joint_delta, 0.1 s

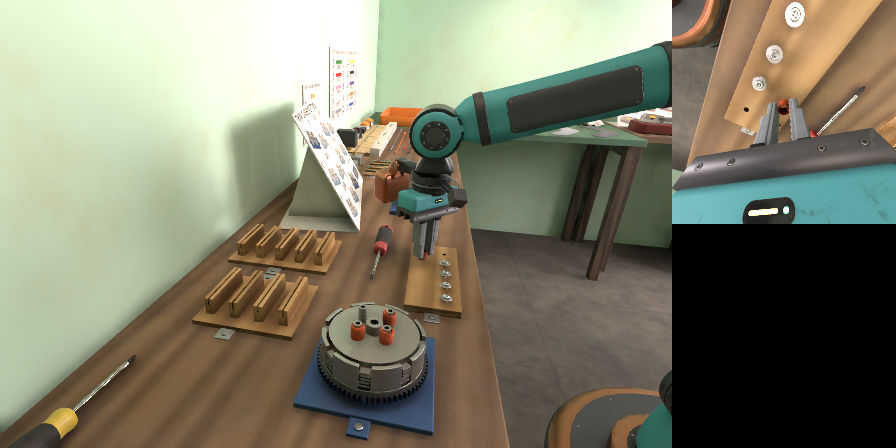R joints -5 -3 110 0 73 43, 613 51 32, 0 0 -100, 61 79 0, 16. Camera 532 744 371, 32 -86 -39, -93 -36 1

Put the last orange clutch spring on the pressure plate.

R491496471500533509484
